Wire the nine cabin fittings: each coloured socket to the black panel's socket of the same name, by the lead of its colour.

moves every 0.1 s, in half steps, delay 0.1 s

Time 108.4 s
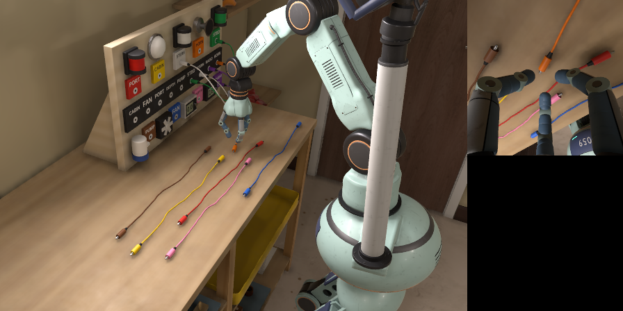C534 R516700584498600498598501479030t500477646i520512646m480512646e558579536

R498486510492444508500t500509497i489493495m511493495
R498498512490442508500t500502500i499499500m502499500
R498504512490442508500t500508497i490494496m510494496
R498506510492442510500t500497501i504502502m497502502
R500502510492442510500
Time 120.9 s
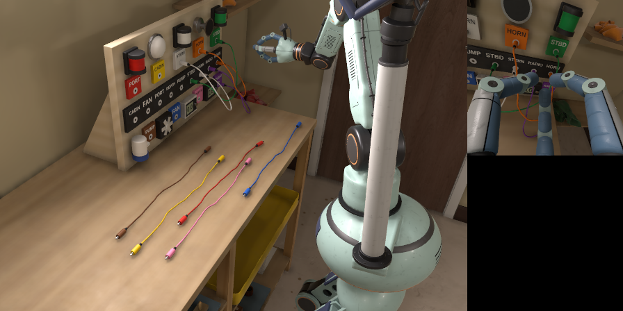C534 R536644642417513554555522580022t500479645i516509645m484509645e587573544

R510620526520470484500t500498500
R474614510518474486500i501501500m499501500
R442598503514478488500
R412558519508486492500
R395524539
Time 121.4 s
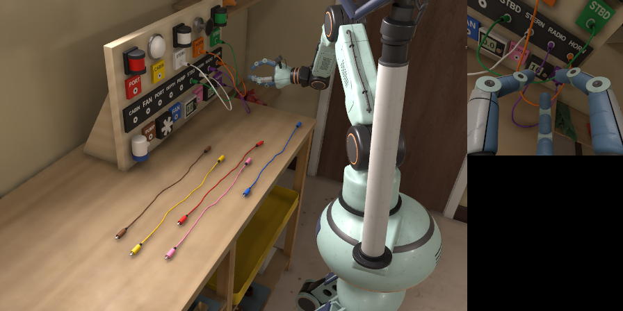C534 R530673647408518535536502593033t500475646i521512647m479512647e588595568

R395506545
R405500543
R424496535500502500500
R442496527
R468496516
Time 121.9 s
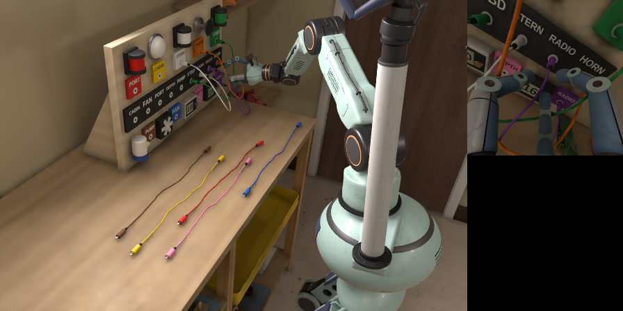C534 R506675658407518533534500594033t500475646i521512647m479512647e576607572

hold
hold
hold
hold
hold
R488500506
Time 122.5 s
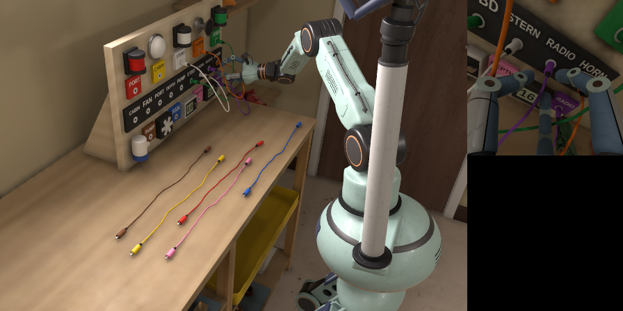C534 R503674660408518534535501594033t500475646i521512647m479512647e575608573

R478500512
R474500514
R474500512
R474500512
R476500512
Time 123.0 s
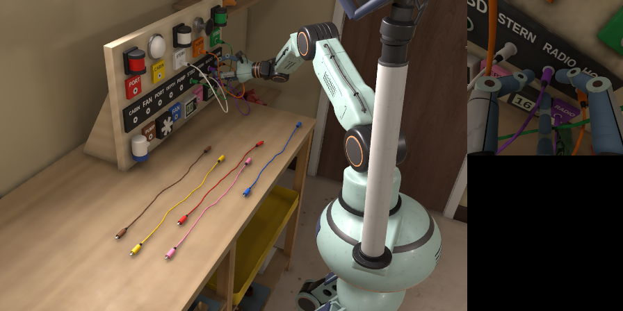C534 R497674663408518534535501594033t500475646i521512647m479512647e572611574

R486500508
hold
hold
Rt500504500i496498500m504497500
hold
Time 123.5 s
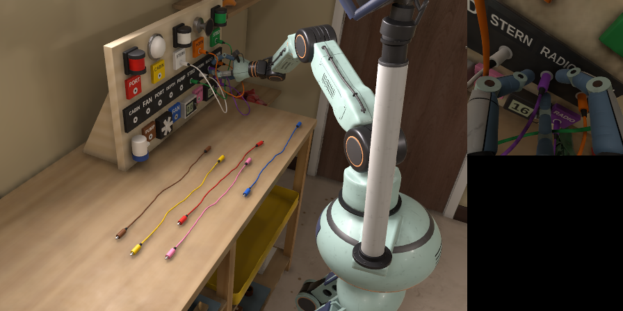C534 R495674664408518534535501594032t500476646i521512647m479512647e571613574

Rt500504500i496497500m505497500
Rt500504500i496497500m505498500
Rt500504500i496497500m505498500
Rt500504500i495498500m505497500
Rt500504500i495498500m505497500
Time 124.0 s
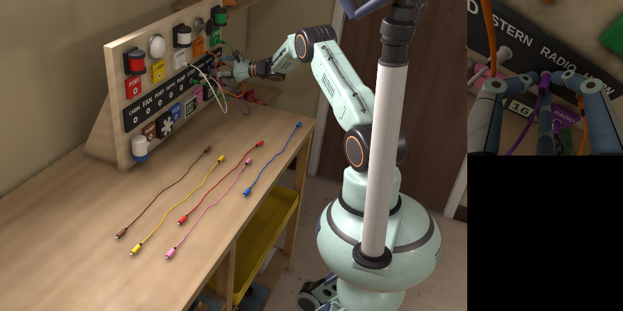C534 R495674664408518534535501594018t500482646i515508647m486508647e571613574

Rt500504501i495498500m505497500
Rt500504501i495497500m505497500
Rt500501500i499499500m502499499
Rt500515492i481489488m520488487
Rt500529482i467481472m534480471
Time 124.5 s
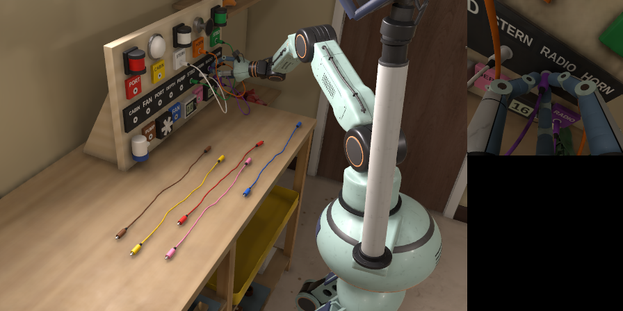C534 R495674664408518534535501594011t500485648i511506648m489506648e571613574

Rt500536473i459476457m542476456
Rt500533476i462478462m539477460
Rt500528482i467480471m534480470
Rt500526484i469481474m532481473
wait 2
R496500500
R492500502
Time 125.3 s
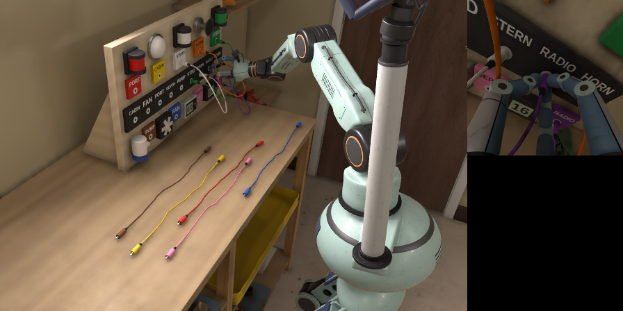C534 R495674664408518534535501594007t500487647i509506646m491506647e571613574

R484500506t500528482i467480471m534480470
R478502508t500531479i465479466m537478465
R480502506t500533476i462477462m540477460
Rt500535474i461477459m541476457
hold
hold
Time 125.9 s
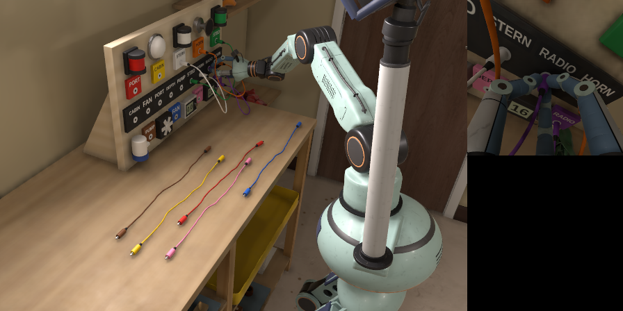C534 R494674664408518534535501594006t500488646i508506646m491506647e571614574

R490502502
R498502498t500534475i462477461m540477458
R498500498t500524483i471482474m531482472
Rt500503495i494495493m507495492
Rt500487500i512506500m488506499
Rt500485501i515508501m485508500
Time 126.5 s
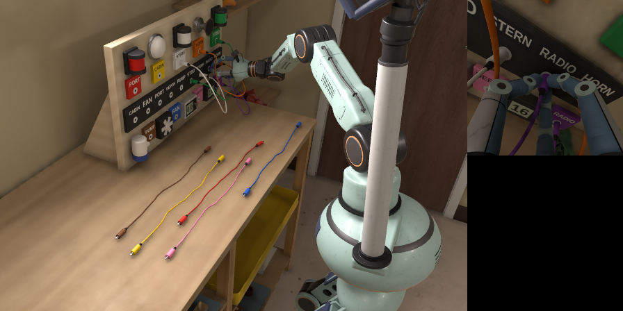C534 R494674664408518534535501594009t500486645i510506645m490506646e571614574

Rt500486502i516508502m484508501
Rt500495501i508504501m493504501
Ri502501500
Rt500501500m501500500
hold
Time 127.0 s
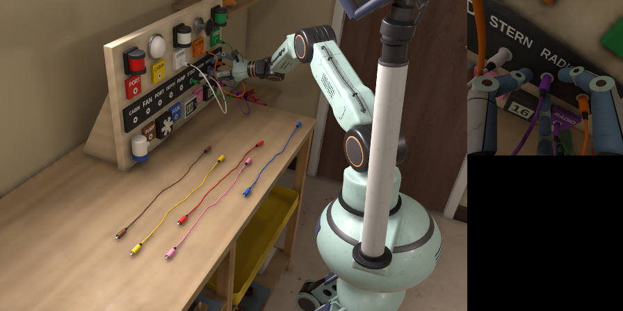C534 R494674664408518534535501594040t500472647i524514646m476514646e571614574

hold
R530502486
R562502471
R589498459
R605498451t500505500i496498500m503498500
R613496447
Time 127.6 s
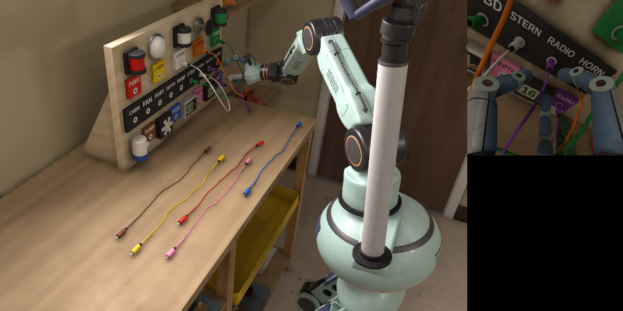C534 R508674657408518535535500594039t500473647i524514646m476514646e576607572

R617490447t500505500i496498500m503498500
R615468451t500504500i496498500m503498500
R605456451496502496500t500501500i498499500m497500501
R581480425490510486500t500508497i491494496m499497499
R533498392488514480500t500501500i498499500m497500502
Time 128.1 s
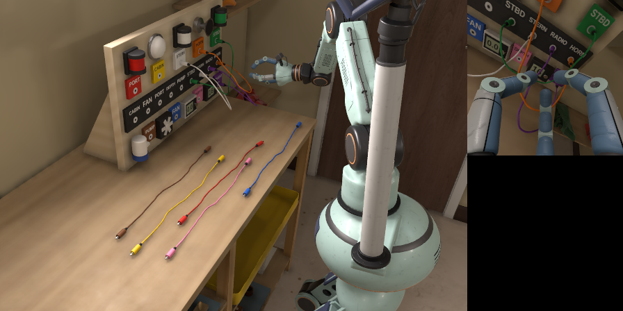C534 R536667643409520536536500593024t500480646i518511646m484510645e589592566

R486522378486514474500t500505498i494496497m506496498
R464534380486512472500t500510495i488493493m513493493
R458538381486510474500t500498501i502501501m497502501
R454538381486508474500i506504504
R445534385488508476500
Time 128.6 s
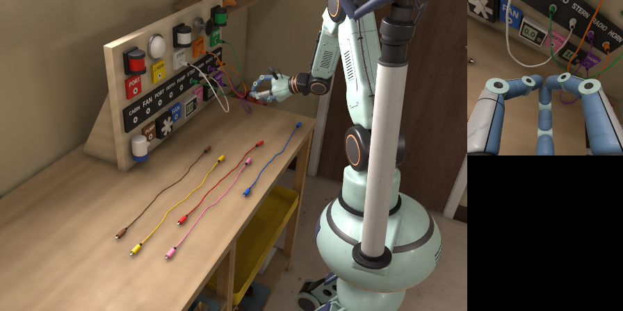C534 R530675611421544542548502588010t500486644i511506643m490506643e583574544

R439532387490506478500
R433530389488506480500
R429526393488504482500
R425526395488502482500
R423526395486500482500
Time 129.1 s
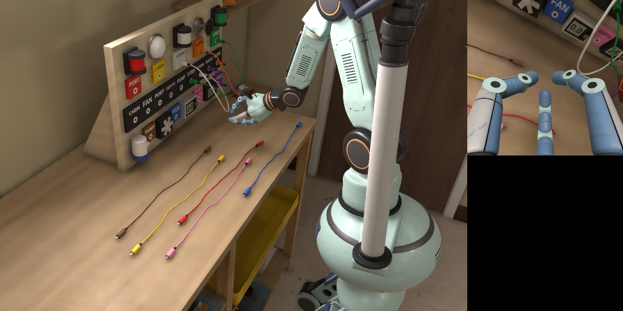C534 R513684582433562541553501585022t500481646i516510646m483510646e574567525

R425522399482496484500
R423522399482494484500
R421520399482492482500
R421518399480490482500
R421516401482490478500
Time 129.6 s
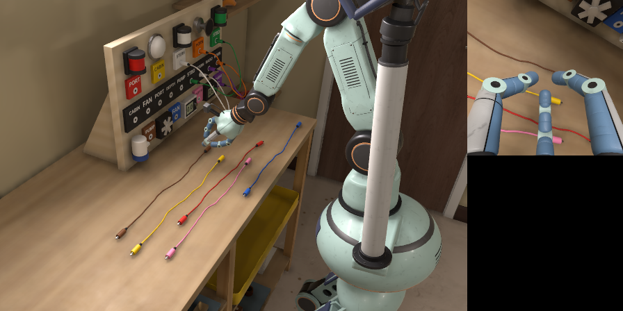C534 R492690554444578528550506586022t500481646i516510646m483510646e566567515

R423514407484490478500
R431510415486492480500
R445506431490494482500
R451504437494496484500
R447504429492496484500
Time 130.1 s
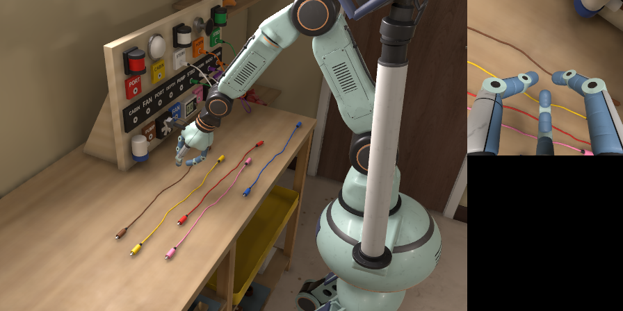C534 R474693532458590514545507589022t500481646i516510646m483510646e555571510

R435506413488496482500
R427506401482496480500
R429510395478496482500
R431512393474496484500
R433512393470496486500
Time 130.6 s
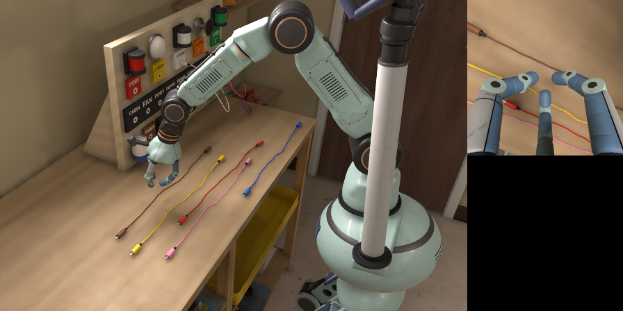C534 R456695506474597499544513589022t500481646i516510646m483510646e541579504

R435514395468496488500
R443518405468496490500
R457528429474496494500
R473542460482496496500
R486542482
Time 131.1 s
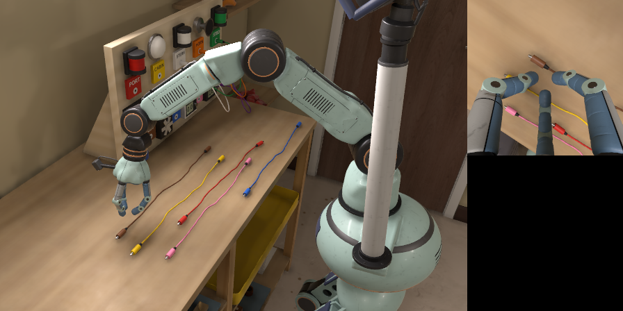C534 R442701482485595474542530585022t500481646i516510646m483510646e526595499

R494522496
R500506500
hold
hold
R496514490498502500500
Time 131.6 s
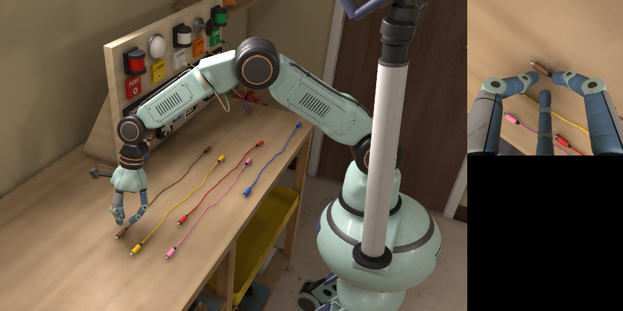C534 R441705480485595472542532585022t500481646i516510646m483510646e523600498

R492528480496504500500
R494532484
R498528494t500498500i502501500m498501500
R500520500
R500514500t500498500
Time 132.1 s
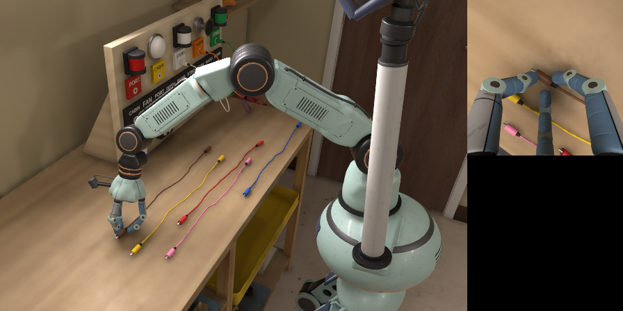C534 R440712477485594470543533584024t500480646i517510646m482510646e521603497

R498508498
R496504496
R496506494i501500501
R496506494t500499501m500500501
R498508494i502501501
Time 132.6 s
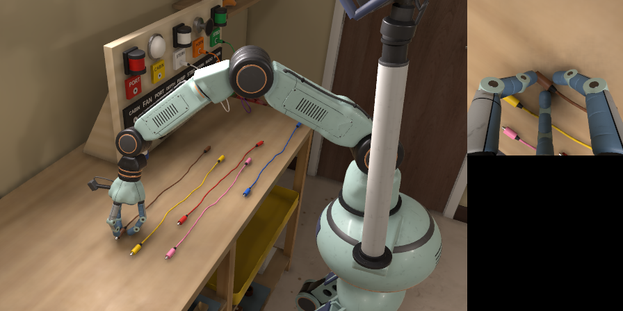C534 R439713477485594470543534584025t500479646i517510646m482511646e520605497

R498510494t500498501
R498510494i497498501m504498501
Rt500499500m504498500
Ri497498500m504498500
Rt500505498i496498498m504498498
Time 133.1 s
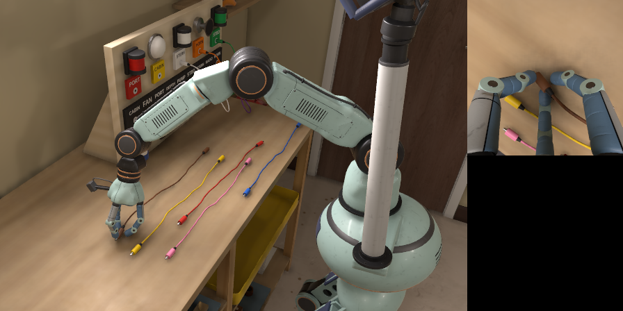C534 R439713476485594470543534584020t500478646i514508646m486508646e520605497

Rt500506498i495498497m505498497
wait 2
Rm503498499
Rt500505498i497498498m504497498
Rt500506498i495497497m505496497
Rt500507498i494496497m506496497
R502504502
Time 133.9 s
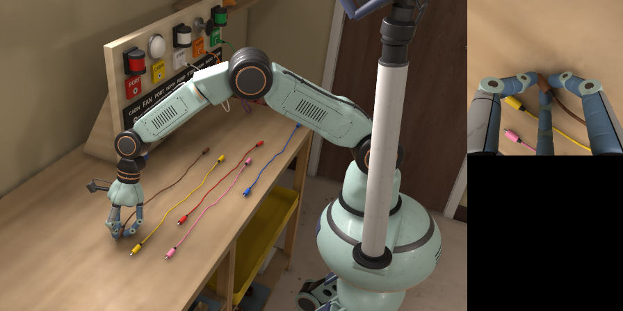C534 R438713475484594470543534584014t500480645i511507644m489507645e519605497

R502500502t500509497i493495496m507495496
R500496502t500510496i492495495m508494495
R500492500t500510496i491494494m509494494
R498486498t500510496i490494494m510493494
R500470500502502500500t500510496i489494494m511493494
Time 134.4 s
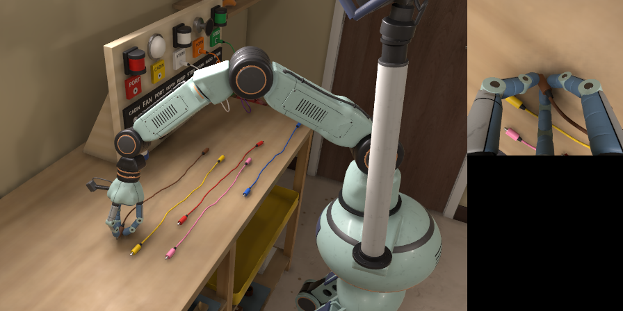C534 R439712475485594470543534584010t500483645i510505643m490505644e520605497

R500452508502504502500t500511495i489493494m512493493
R506440530506514508500i488493493m513493492
R511440556510528516500t500512494i487492492m514492491
R519460578512540522500t500513493i486492491
R525484590512546528500t500514493i485491491m515491490
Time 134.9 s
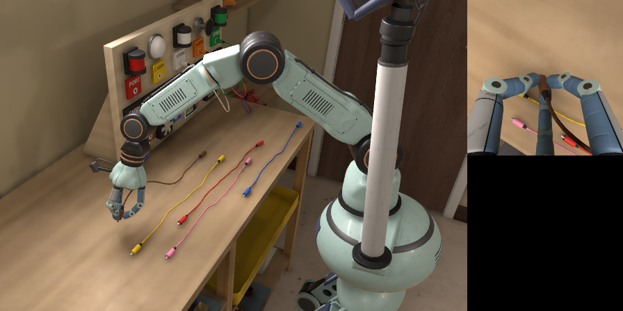C534 R439700482476594476551533580009t500484645i509505643m491505644e527594498

R529500594510548532500t500515492i484491490m516491489
R531504590506546532500
R523504562504532522500t500516491i483490488m518490488
R515504540504520514500t500517491i482489488m519489487
R512506532504514510500t500518490i481489486m519489486
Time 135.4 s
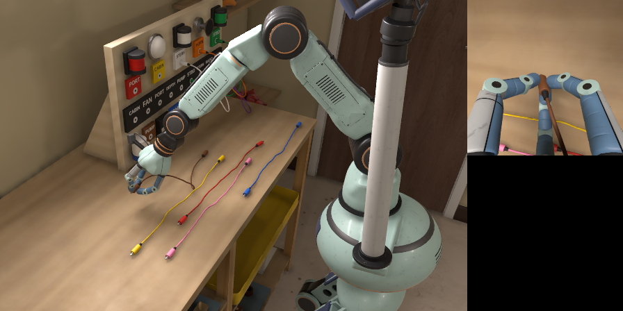C534 R446698505447585498568544558008t500484645i509505643m491505643e538582503

R510504528502512508500m520488485
R510504524500510510500t500519489i479488485
R510502524500510510500t500520488i479488484m521487483
R512502526500510510500i478487484m522487483
R516502538500516514500t500521488i478486483m523486482
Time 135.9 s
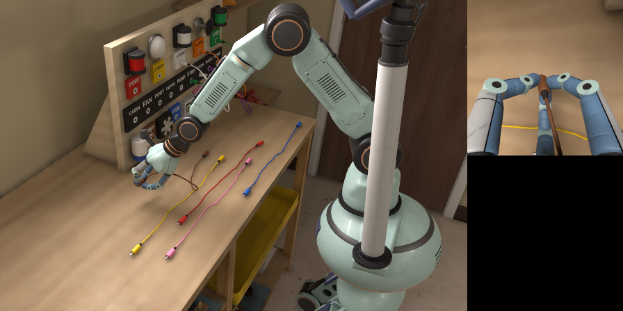C534 R448698512440580506570550551007t500484645i508505643m492505643e540581504

R527502568502530526500t500522487i477486482m524486481
R541502595500538536500t500523486i476486481m524486480
R551500607497540542500t500523485i475485480m525485479
R555498607495538546500t500524485i473484477m527484477
R559498607495538548500t500525484i473484476m528483476
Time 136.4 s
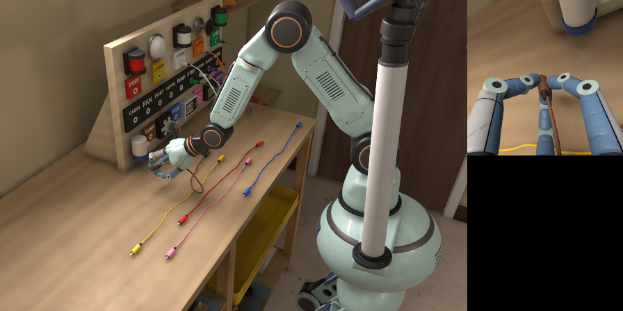C534 R458698535423559526564571529007t500485644i508505643m492505643e540583513

R555500605495534548500i472483475m528483475
R547510607495532548500t500526483m529482474
R525516600497526542500t500527483i471482474m529482473
R481516580500516528500t500528482i470482473m530482472
R447514555502508514500t500528481i470482471m530481471
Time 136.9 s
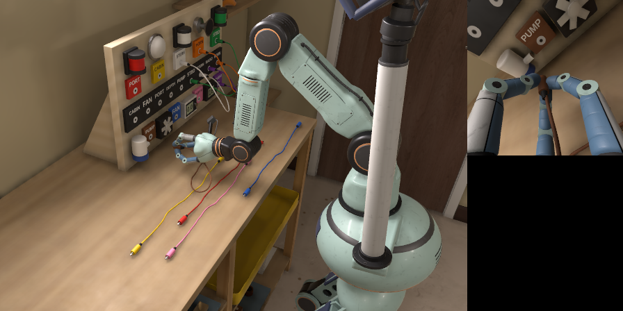C534 R469699562416527546536593512006t500485644i508505643m493505643e533597528

R440510533
R454506517500502500500t500529480i469481470m531481469
R478502506t500530479i468481469m532480468
hold
hold
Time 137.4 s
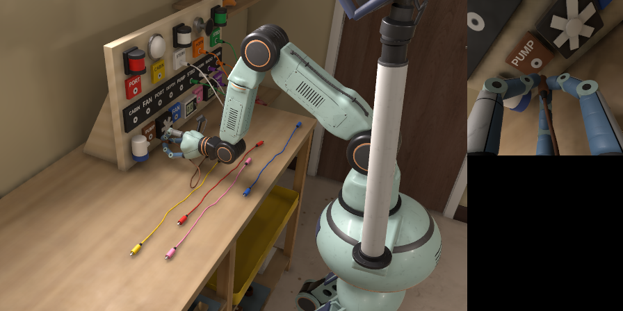C534 R458700569416524549533594511006t500485644i507505643m493505643e530602529

hold
R488502506504498508500
R478502512506494514500
R474504514508494516500
R476504512508494514500
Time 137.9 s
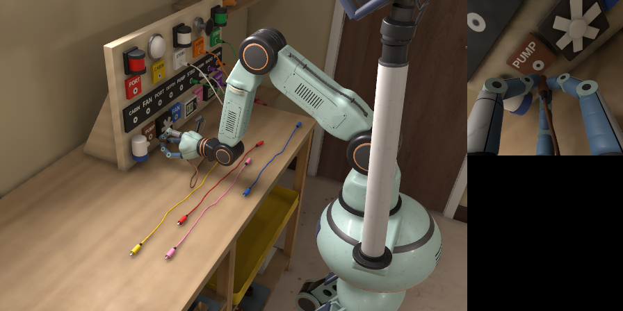C534 R456700570414518547528595514006t500485644i507505642m493505643e529605531

R480502510504496510500
R484500508
R486500506
R486500506
R484500508
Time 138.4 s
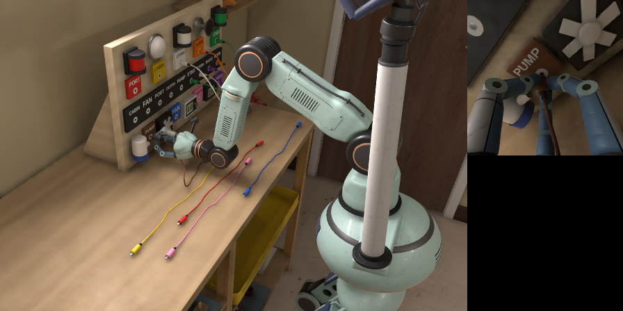C534 R450701573412510546520596518006t500485644i507505642m493505643e527611533

R482500510
R480500510
R480500510
R484500508
hold
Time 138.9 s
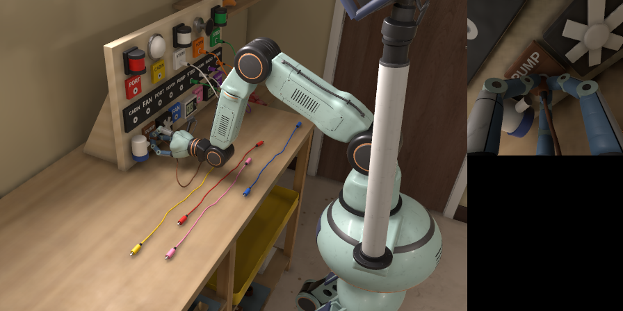C534 R448700574412510546520596518006t500485644i507506642m493506642e526612533

hold
R492500504
R498500502t500523486i475484479m525484478
R498500500t500508496i490494494m510494494
Rt500499500i501500500m499500500
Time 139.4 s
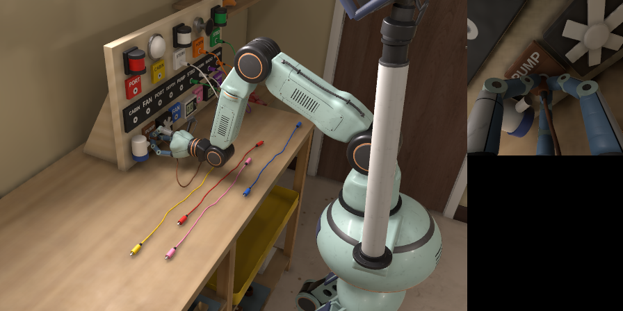C534 R448700574412510546520596518006t500485644i507506642m493506643e526612533

R498500502t500497500i502502500m498501500
Rt500496500i503502500m497502500
Rt500490501i512506502m488506502
Rt500487502i513506503m486507503
R498500500t500486503m489505503
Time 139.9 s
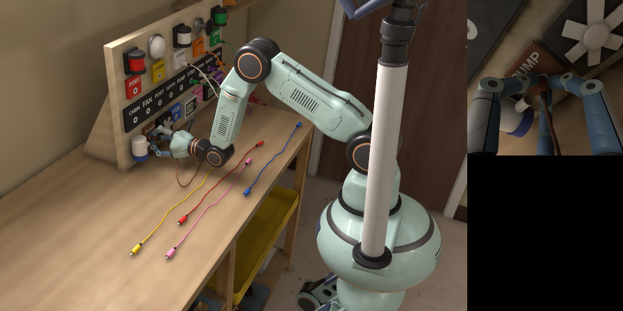C534 R448701574412511546521596518017t500481644i512509643m488509644e526612533

Rt500487503i505502502
Rt500489503
Rt500489503
Ri501500500
hold
R500496500t500491503
R524492486
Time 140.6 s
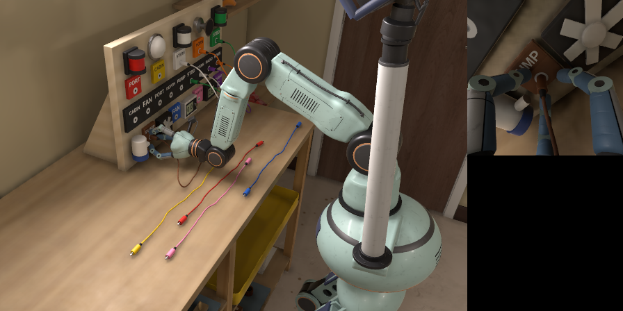C534 R448701574412510546520596518039t500471645i523514646m477514647e526612533

R554488471t500494503
R585484457t500506500
R601474449500502498500t500510498i496498500m504497500
R593460455496512494500t500516498
R570450467490526490500t500508499i496498500m504497500
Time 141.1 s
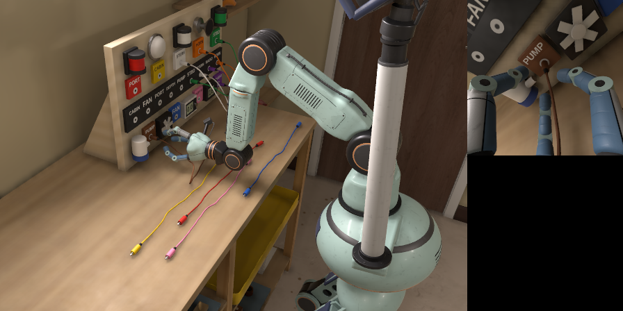C534 R465697565412511546521596517040t500469648i523513646m478513647e529604531

R540466487484540486500t500506500i496497500m504498500
R516490504476552484500t500504498i495497498m505497498
R508502512470558484500t500514494i484490491m517491491
R510504512468558486500t500506498i494496497m507496497
R512504510466556486500t500510496i488493494m512493494
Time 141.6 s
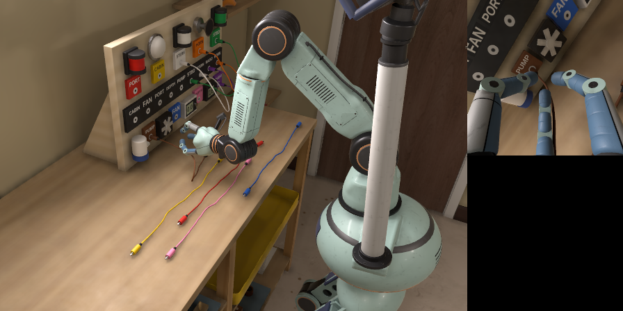C534 R476691564437531571534593490015t500483644i513507644m487507644e536588515

R512504510462554488500t500493503i508505505m491505505
R514506508458552491500
R516506508456552495500t500492504
R518506510456550497500
R520508512454548497500
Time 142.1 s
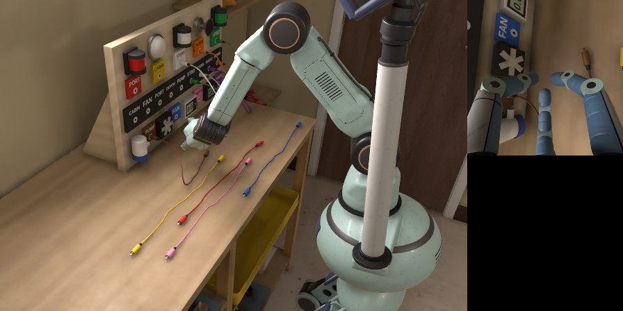C534 R481693566478562575525578443020t500481646i515509646m485509646e540581510

R520510512454548499500
R522510512454546501500
R520514512454542503500
R518520510458534503500
R512536506470524502500
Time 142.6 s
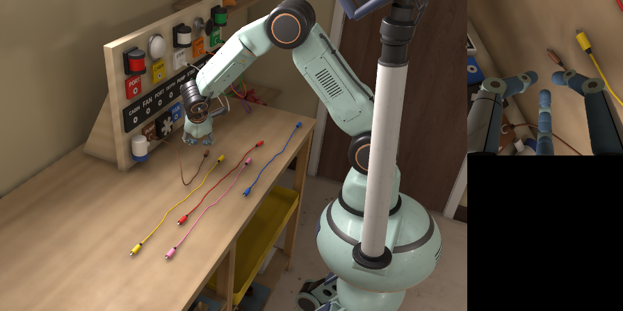C534 R487697569504590543490544411022t500480647i516509646m484509646e543582519

R506548502482514502500
R504536500
hold
hold
hold
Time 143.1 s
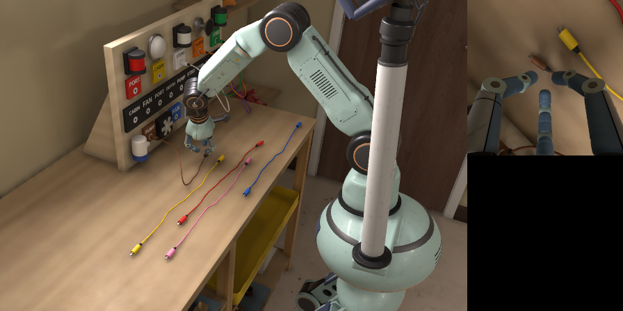C534 R489705569506594532481533407022t500480647i516509646m484509646e541585523

R508516520500502500500
R514532536
R510534528
R504528510t500498499i502501500m498501500
R502522500500500500500
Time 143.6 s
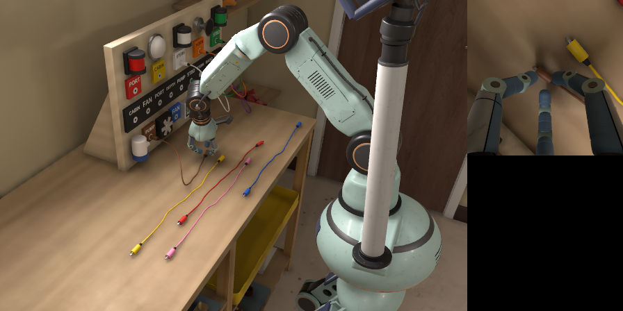C534 R491710574507595532480533408022t500480647i516509646m484509646e540588526

R500514498t500499500m498501500
R500506502
R502504506
R502504506
R502506506
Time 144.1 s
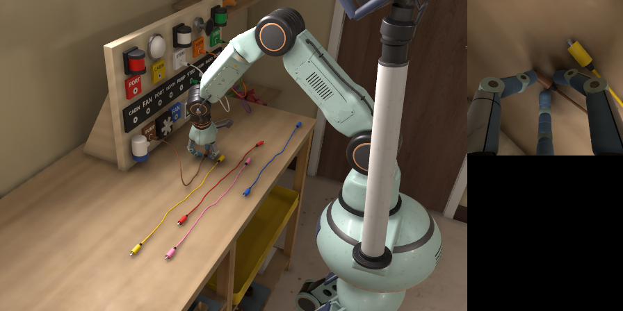C534 R491713575507594532480533408026t500479646i518510646m482510646e538590527

R502508506
R502508506t500499501
Ri501501501m499501501
Ri497499501m503499501
hold
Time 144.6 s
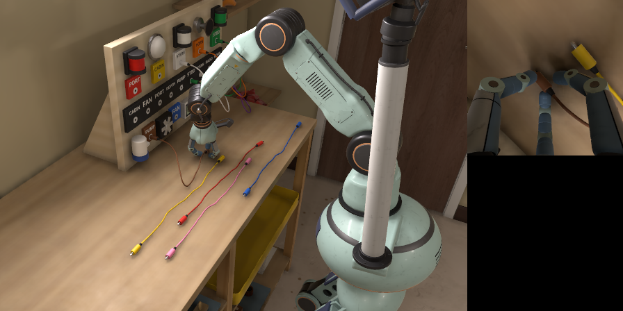C534 R491713576506594532480533408026t500478647i518510646m482510646e538590528

Ri497498501m503498501
Rt500502499i499500500m501500500
Rt500507497i494497497m506497497
hold
Ri496498498
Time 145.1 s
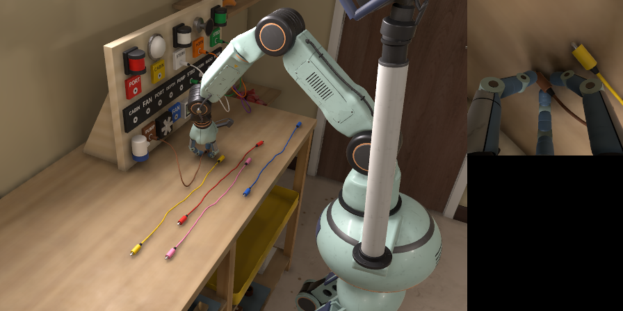C534 R491713576506594532480533408016t500480646i513507645m487507645e538590528

Rm502499499
hold
hold
R500502498
R500496498
R500492500
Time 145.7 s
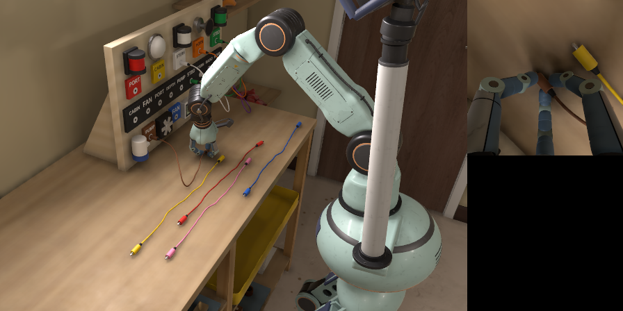C534 R491713576507594532480533408016t500481645i512507645m488507645e538590528

R502486504t500505499i495496498m505497498
R502464504t500505499i494496497m506496497
R504440504502494502500t500505498i492495496m508496496
R514420508506480512500t500506497i491495495m509496495
R526412514510464522500t500507497i490495495m510495495
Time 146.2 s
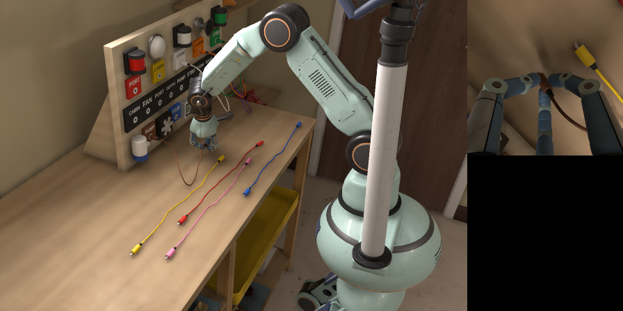C534 R491705577505594533482533407012t500484645i512506645m489506645e542586526

R534414518514454530500t500508497i489495494m511495495
R538420518518450534500i488494493m511495494
R540424519522450536500t500509496i487494493m512494493
R542430515524454536500t500510495i486493492m513494492
R542434519530458536500i485493491m514493492
